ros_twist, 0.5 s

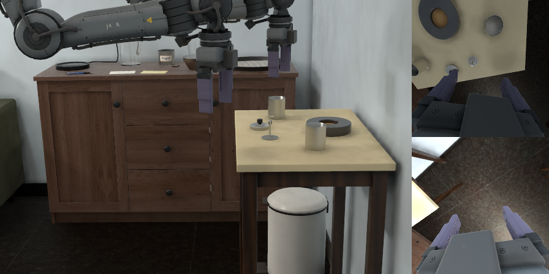R 463 -11 227, 0 0 -100, 0 -100 0, 94. L 449 470 217, 0 0 -100, 0 -100 0, 94. Base. Camera 990 -1179 517, -41 87 -28, 91 42 -2

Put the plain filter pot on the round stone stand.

right_twist: {linear: {x: 0.000, y: -0.001, z: -0.088}, angular: {x: 0.00, y: 0.00, z: 0.00}}
right_gripper: {position: 0.094}
left_twist: {linear: {x: 0.000, y: 0.000, z: -0.089}, angular: {x: 0.00, y: 0.00, z: 0.00}}
left_gripper: {position: 0.094}
cmd_vel: {linear: {x: 0.000, y: 0.000}, angular: {z: 0.000}}
